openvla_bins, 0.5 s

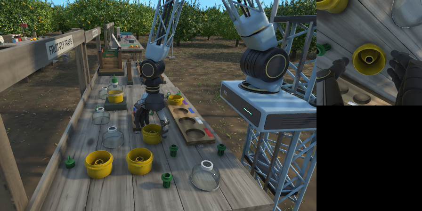R -26 102 930, -1 92 39, -72 -28 64, 116, tips 0 -70 176, 30 68 178, 0 69 178, -30 68 178. Base. Camera 518, 1 -92 -39

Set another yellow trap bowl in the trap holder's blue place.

128 138 133 128 128 128 148 128 137 128 128 114 128 128 114 128 128 114 128 128 128 128
